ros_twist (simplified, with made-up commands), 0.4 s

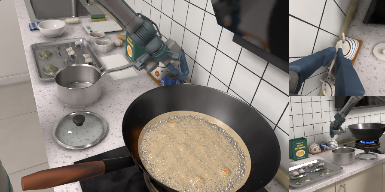R 651 -506 983, 35 -60 -72, -56 49 -67, 5. Camera -142 -592 1470, 76 23 -61, 32 -94 6

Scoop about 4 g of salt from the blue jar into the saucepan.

twist: {linear: {x: 0.000, y: 0.000, z: 0.000}, angular: {x: 0.00, y: 0.00, z: 0.00}}
gripper: {position: 0.000}
